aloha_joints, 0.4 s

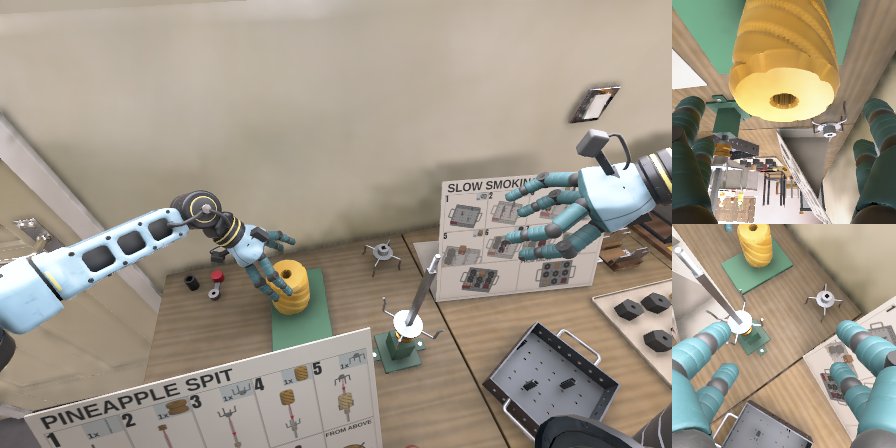R joints 75 119 -66 126 133 -67 39, 354 -353 378, 37 53 -76, 82 -58 0, 76, tips 19 -46 131, 19 46 131, -19 46 132, -19 -46 131. L joints 73 30 -89 78 -72 60 28, 509 18 160, -10 -56 -82, 99 -16 0, 112, tips 18 66 131, 19 -66 131, -19 -66 131, -19 66 131. Torso joints 807. Base. Head -13 47. Camera 131 -19 687, 67 -15 -73, -22 -98 0
[1.272, 0.525, -1.547, 1.355, -1.258, 1.047, 0.492, 1.00, 0.018, 0.066, 0.131, 0.019, -0.066, 0.131, -0.019, -0.066, 0.131, -0.019, 0.066, 0.131, 1.316, 2.079, -1.146, 2.202, 2.314, -1.174, 0.684, 0.68, 0.019, -0.046, 0.131, 0.019, 0.046, 0.131, -0.019, 0.046, 0.132, -0.019, -0.046, 0.131, 0.807, 0.000, 0.000, 0.000, -0.219, 0.817]

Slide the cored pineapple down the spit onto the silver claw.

[1.199, 0.477, -1.585, 1.257, -1.265, 0.977, 0.407, 1.00, 0.018, 0.065, 0.131, 0.019, -0.066, 0.131, -0.019, -0.066, 0.131, -0.019, 0.066, 0.131, 1.315, 2.081, -1.153, 2.204, 2.312, -1.168, 0.679, 0.68, 0.019, -0.046, 0.131, 0.019, 0.046, 0.131, -0.019, 0.046, 0.131, -0.019, -0.046, 0.131, 0.809, 0.000, 0.000, 0.000, -0.219, 0.818]
